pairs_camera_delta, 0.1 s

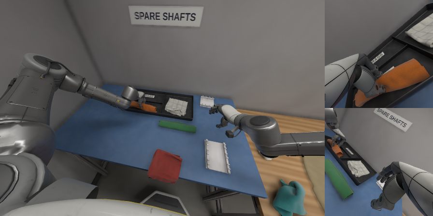R 282 58 581, -5 41 91, -16 -90 40, 60, tips 12 13 134, 25 89 135, 7 89 136, -11 90 132. L -159 -30 852, -4 65 75, -22 73 -65, 15, tips 14 -26 135, 26 -56 136, 6 -58 138, -12 -56 129. Base. Head 12 46. Camera 633, 0 -69 -72

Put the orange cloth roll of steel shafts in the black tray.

R: position x=+0 y=+0 z=+0 grip=+1 thumb thumb_x=+0 thumb_y=+0 thumb_z=+0 index index_x=+0 index_y=-1 index_z=+0 middle middle_x=+0 middle_y=+0 middle_z=+0 ring ring_x=+0 ring_y=+0 ring_z=+0 | L: position x=+0 y=+1 z=+1 rotation rx=-0.1 ry=+0.2 rz=-0.2 grip=+19 thumb thumb_x=-2 thumb_y=+7 thumb_z=-1 index index_x=+1 index_y=-29 index_z=+1 middle middle_x=+1 middle_y=-28 middle_z=+0 ring ring_x=+0 ring_y=-28 ring_z=+2
